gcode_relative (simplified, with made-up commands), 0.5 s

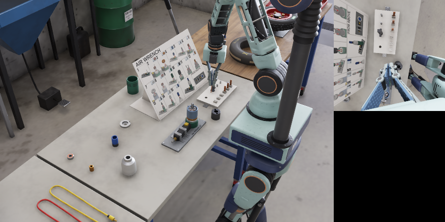R 351 -165 985, 1 0 -100, -94 -34 -1, 2. Base. Camera -330 1188 2029, 44 -64 -63, -83 -56 -1

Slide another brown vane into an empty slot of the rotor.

G91 G1 X-2.9 Y57.1 Z20.3 A0.3 B0.1 C-44.7 S0.0
